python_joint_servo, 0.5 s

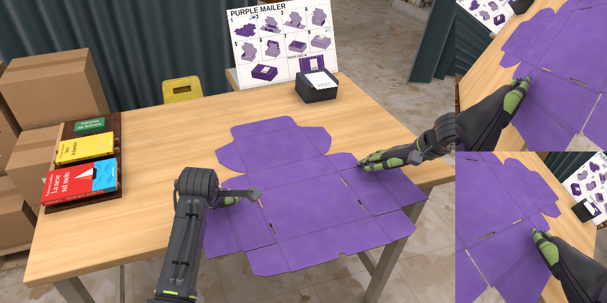R joints 79 36 -69 111 65 -89 49, 465 -90 808, -15 -6 -99, 92 35 -16, 29, tips 56 103 75, 26 143 97, 5 151 105, -18 144 97, -40 123 85. L joints 55 70 -39 101 81 -83 2, 466 376 809, -16 6 -99, -91 38 17, 29, tips 56 -104 74, 27 -143 97, 4 -152 104, -18 -145 97, -40 -123 85. Torso joints 221. Base. Camera -29 443 1461, 75 -15 -64, -24 -97 -6
right.servo_j([1.379, 0.636, -1.209, 1.945, 1.137, -1.547, 0.859])
right.gripper.move(0.029)
right.move_thumb(0.056, 0.103, 0.075)
right.move_index(0.026, 0.143, 0.097)
right.move_middle(0.005, 0.151, 0.105)
right.move_ring(-0.018, 0.144, 0.097)
right.move_little(-0.040, 0.123, 0.085)
left.servo_j([0.966, 1.214, -0.676, 1.755, 1.409, -1.446, 0.031])
left.gripper.move(0.029)
left.move_thumb(0.056, -0.104, 0.074)
left.move_index(0.027, -0.143, 0.097)
left.move_middle(0.004, -0.152, 0.104)
left.move_ring(-0.018, -0.145, 0.097)
left.move_little(-0.040, -0.123, 0.085)
torso.move(0.221)
base.move(0.000, 0.000, 0.000)

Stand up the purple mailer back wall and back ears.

right.servo_j([1.314, 0.738, -1.129, 1.860, 1.192, -1.319, 0.511])
right.move_middle(0.005, 0.153, 0.103)
right.move_ring(-0.018, 0.145, 0.098)
right.move_little(-0.040, 0.124, 0.085)
left.servo_j([0.803, 1.390, -0.591, 1.932, 1.679, -1.250, -0.219])
left.move_thumb(0.055, -0.104, 0.074)
left.move_middle(0.005, -0.153, 0.102)
left.move_little(-0.040, -0.122, 0.085)
